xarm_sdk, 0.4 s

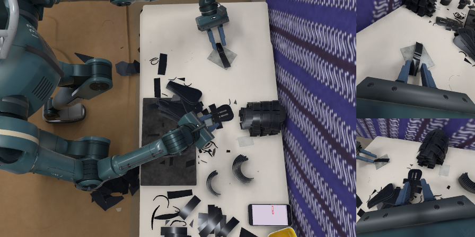R 597 -82 99, 57 48 -66, 61 -79 -5, 28. L 643 248 26, 28 -70 -66, -93 -36 -1, 28. Camera 507 -448 1279, -2 31 -95, 100 -2 -2
right.set_servo_cartesian([596.7, -82.2, 99.0, -175.3, -48.3, 34.0])
right.set_gripper_position(220)
left.set_servo_cartesian([643.3, 247.8, 26.2, -179.6, -48.6, -68.9])
left.set_gripper_position(213)

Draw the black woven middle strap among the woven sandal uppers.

right.set_servo_cartesian([596.6, -82.2, 98.9, -175.3, -48.3, 34.0])
left.set_servo_cartesian([643.7, 248.7, 29.2, -179.5, -48.6, -68.9])
